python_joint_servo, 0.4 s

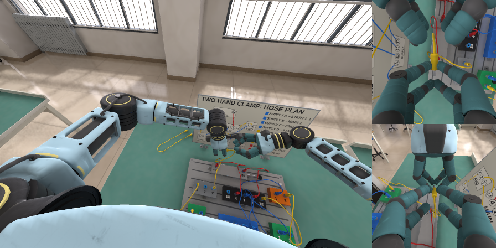R joints 33 65 -54 98 129 -63 -2, 409 -169 272, -8 86 -50, 100 10 0, 13, tips 19 -15 131, 19 15 131, -19 15 131, -19 -15 131. L joints 75 9 -97 91 75 -65 89, 404 -101 230, 2 -26 -96, -100 -9 0, 5, tips 18 11 131, 19 -10 131, -19 -4 130, -19 6 130. Torso joints 902. Base. Camera 126 11 781, 58 11 -81, 18 -98 0
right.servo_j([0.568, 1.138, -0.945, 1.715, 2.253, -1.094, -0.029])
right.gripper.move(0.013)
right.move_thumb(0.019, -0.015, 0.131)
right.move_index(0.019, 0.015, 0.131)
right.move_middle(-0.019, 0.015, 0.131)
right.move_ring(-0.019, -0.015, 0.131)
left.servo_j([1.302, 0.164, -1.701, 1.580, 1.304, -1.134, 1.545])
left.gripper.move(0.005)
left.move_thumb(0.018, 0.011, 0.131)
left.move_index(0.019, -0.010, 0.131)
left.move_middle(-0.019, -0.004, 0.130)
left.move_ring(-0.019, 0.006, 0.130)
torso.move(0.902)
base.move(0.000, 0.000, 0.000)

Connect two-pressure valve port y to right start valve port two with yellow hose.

right.servo_j([0.560, 1.072, -0.974, 1.710, 2.194, -1.051, -0.012])
right.move_index(0.019, 0.015, 0.130)
right.move_middle(-0.019, 0.015, 0.132)
left.servo_j([1.302, 0.163, -1.701, 1.580, 1.304, -1.134, 1.546])
left.gripper.move(0.000)
left.move_thumb(0.018, -0.005, 0.123)
left.move_index(0.022, 0.019, 0.112)
left.move_middle(-0.019, 0.018, 0.114)
left.move_ring(-0.019, -0.019, 0.115)
